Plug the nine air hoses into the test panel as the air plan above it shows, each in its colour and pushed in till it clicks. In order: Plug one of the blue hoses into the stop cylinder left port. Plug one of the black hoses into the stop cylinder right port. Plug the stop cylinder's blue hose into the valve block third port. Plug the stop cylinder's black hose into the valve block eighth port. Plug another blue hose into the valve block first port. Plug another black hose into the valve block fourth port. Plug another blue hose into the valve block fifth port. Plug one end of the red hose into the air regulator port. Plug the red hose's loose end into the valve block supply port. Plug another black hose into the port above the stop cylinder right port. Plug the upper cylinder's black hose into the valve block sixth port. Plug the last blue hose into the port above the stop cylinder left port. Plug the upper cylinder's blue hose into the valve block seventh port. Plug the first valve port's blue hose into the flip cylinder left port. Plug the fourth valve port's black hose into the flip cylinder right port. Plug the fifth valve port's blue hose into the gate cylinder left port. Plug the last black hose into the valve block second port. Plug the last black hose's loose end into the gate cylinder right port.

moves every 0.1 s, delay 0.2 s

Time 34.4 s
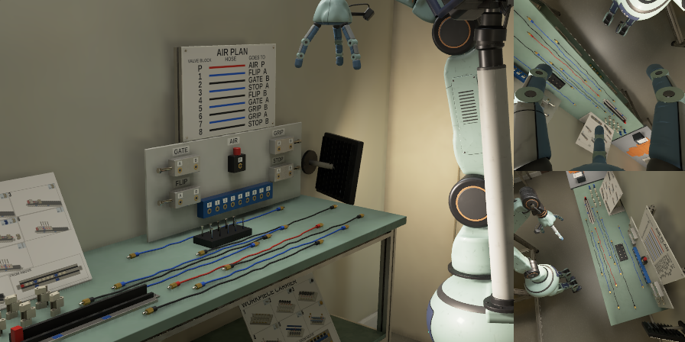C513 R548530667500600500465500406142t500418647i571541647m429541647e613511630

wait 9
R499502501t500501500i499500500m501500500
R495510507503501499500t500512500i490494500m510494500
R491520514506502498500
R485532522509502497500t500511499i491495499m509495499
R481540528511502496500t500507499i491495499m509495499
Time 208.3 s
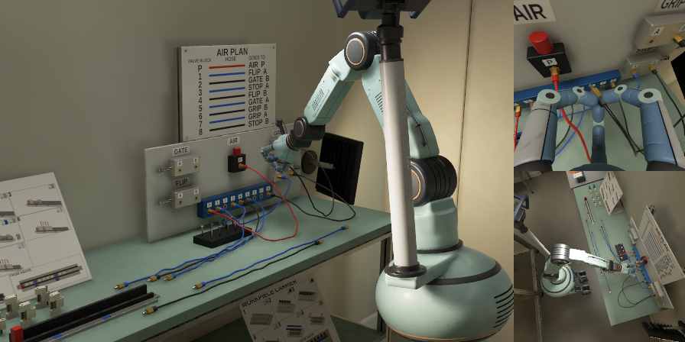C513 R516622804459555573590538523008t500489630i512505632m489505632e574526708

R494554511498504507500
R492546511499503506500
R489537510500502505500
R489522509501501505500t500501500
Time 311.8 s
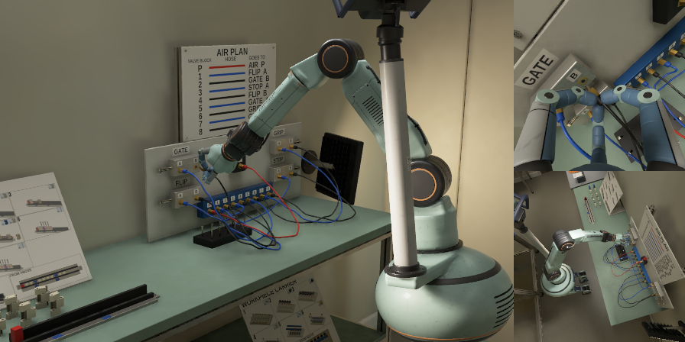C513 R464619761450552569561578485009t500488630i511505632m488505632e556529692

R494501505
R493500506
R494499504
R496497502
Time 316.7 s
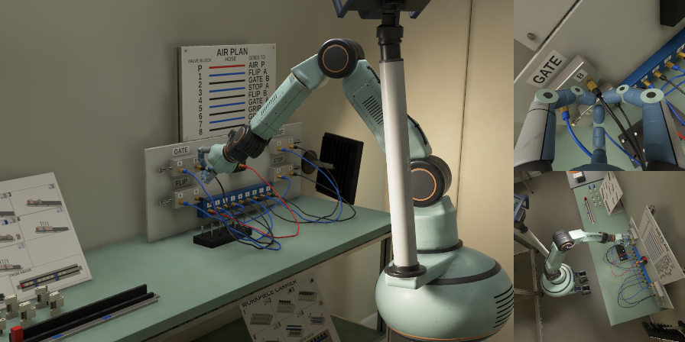C513 R463617760445547569557582490014t500486631i514507632m487507632e556529692

R503502500i495498500m504498500
R503501500t500505500i495497500m505497500
Rt500504500i495497500
Rt500504500i495497499m505497499
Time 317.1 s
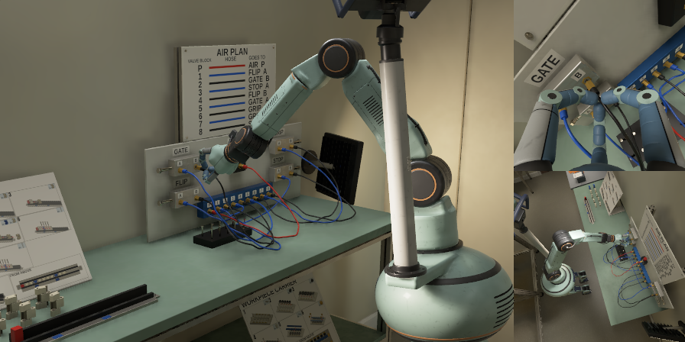C513 R464618760445547569557582490006t500490632i510505633m490506633e556529692

Rt500505500i494497499m506497499
R498498500t500505500i495498499m504499499
R496496500t500506499i497499498m502500498
R493496502t500505496i491495493m508496494
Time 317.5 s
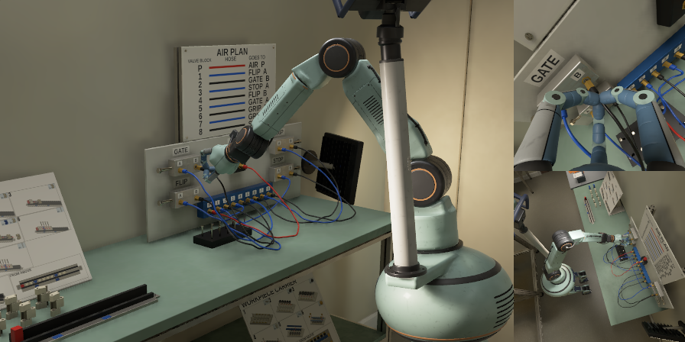C513 R464618760445547569557582490001t500493634i508504635m491504635e556529692

R491498506t500508493i486491489m514492489
R491499507t500510491i483489485m518489486
R491499508
R490498509i484489487
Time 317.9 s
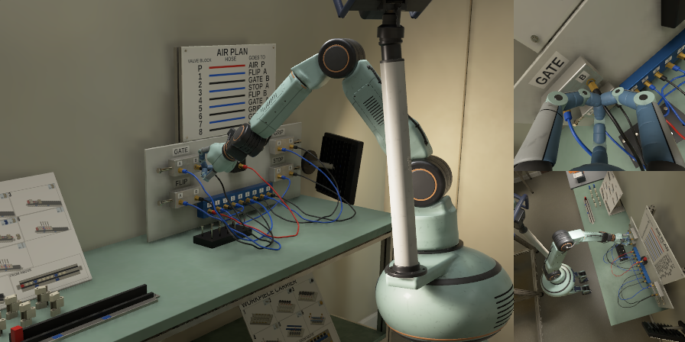C513 R462616760445547569557582490000t500496633i507505634m492505633e556529692

R489499510
R490500509
R493499506m517490488
R498501502
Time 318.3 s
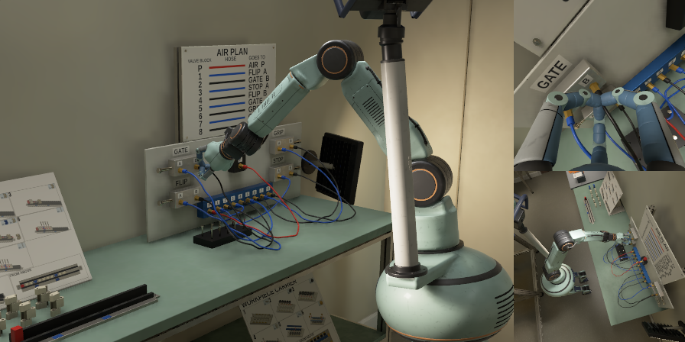C513 R461616762445547569557581490000t500497632i507505633m492505633e555530692

R503503499
R502502500
hold
hold
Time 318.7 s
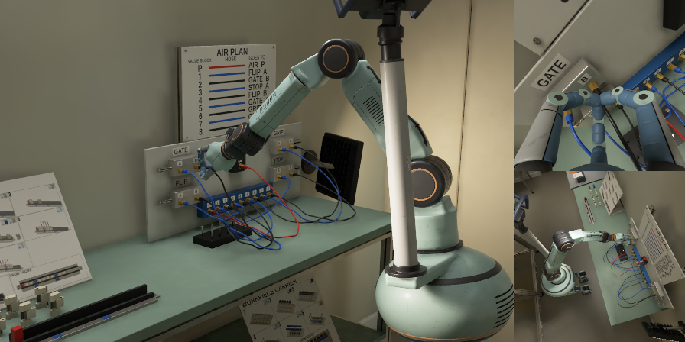C513 R462616761445547569557582490000t500496633i507504634m492503633e556529692

R499500500
hold
R499501501
hold
R500500500
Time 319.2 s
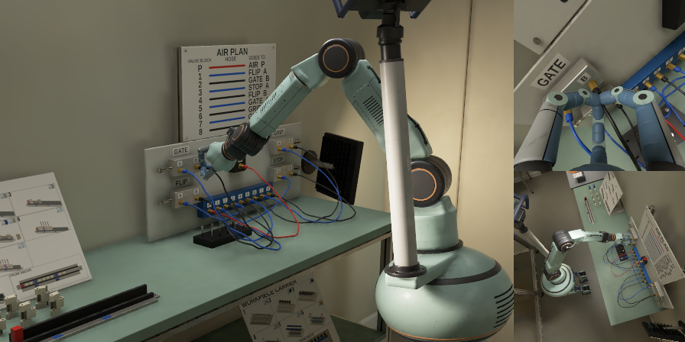C513 R462616761445547569557582490000t500496633i508504634m492503634e556529692

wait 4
R498501501t500506493i487493489m513495489
R497501502t500496497i498500495m503501495
R498501502t500487499i507505498m493506498
Rt500485501i510507500m491508500
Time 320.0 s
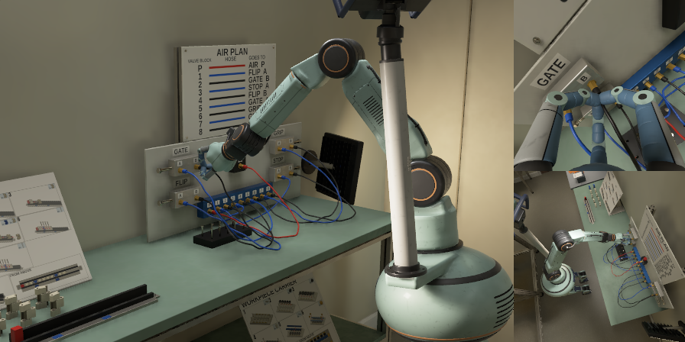C513 R462616761445547569557582490000t500495633i508503634m491503633e556529692

Ri510506501m491507501
Rt500495501i506503501
Rt500499500i501501501m498501501
Ri499500500
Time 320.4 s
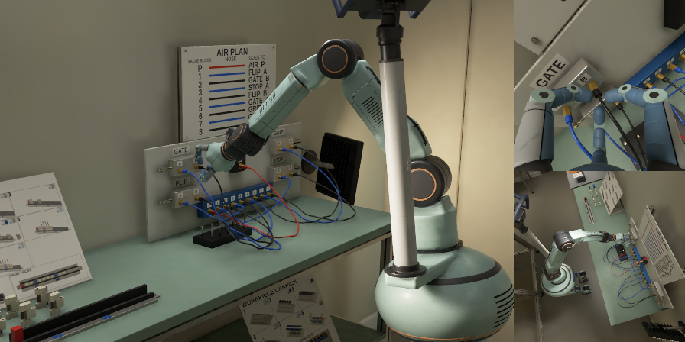C513 R462616761445547569557582490023t500480633i517510632m483510632e556530692

Rm501499500
hold
R503496496
R508491491
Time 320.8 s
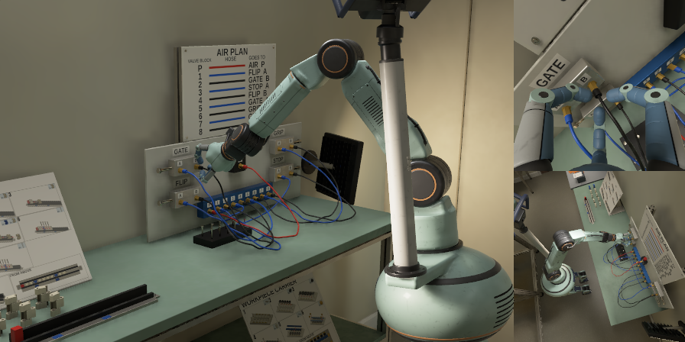C513 R462616761445547569557582490024t500480633i517510633m483510633e556530692

R516484482500501499500
R524479475
R533476470
R539476468
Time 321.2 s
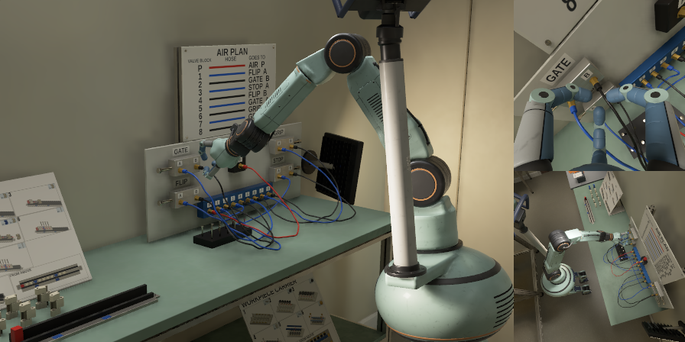C513 R466611756445547569557581490024t500480633i517510633m483510632e560526689

R542476468
R542476468
R535481474
R526486481500500500500
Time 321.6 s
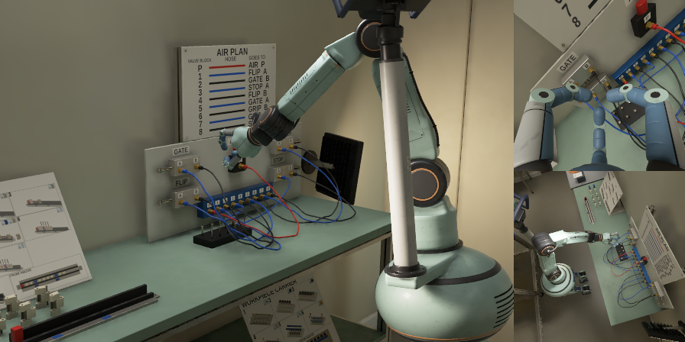C513 R483601742445547569557581490024t500480633i517510633m483510632e577516680

R513493491
R504498497
hold
hold
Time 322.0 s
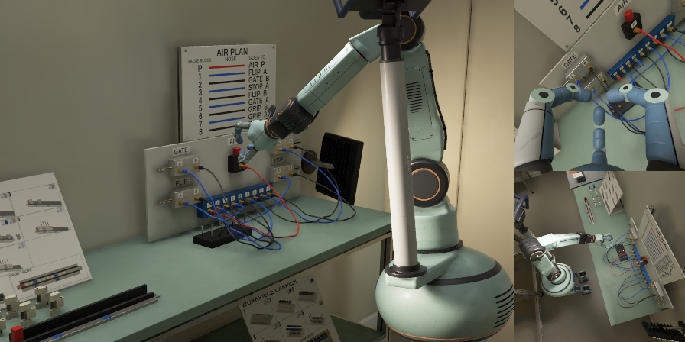C513 R493596735445547569557582490024t500480633i517510633m483510632e591511675

hold
hold
hold
hold
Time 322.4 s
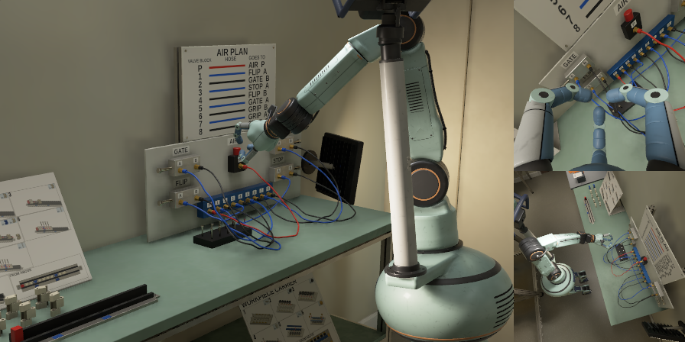C513 R492596735445547569557581490024t500480633i517510633m483510632e591511675

hold
hold
hold
hold
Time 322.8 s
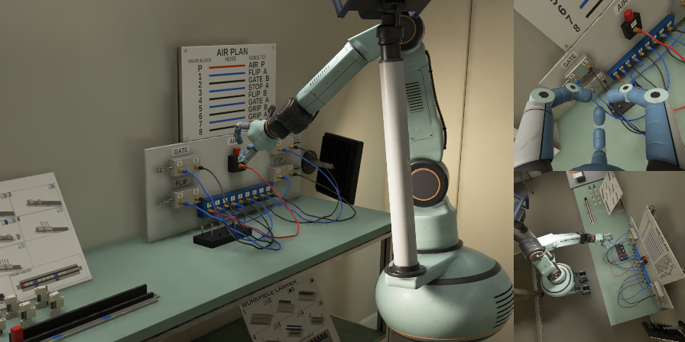C513 R492596735445547569557581490024t500480633i517510633m483510632e591511675

done
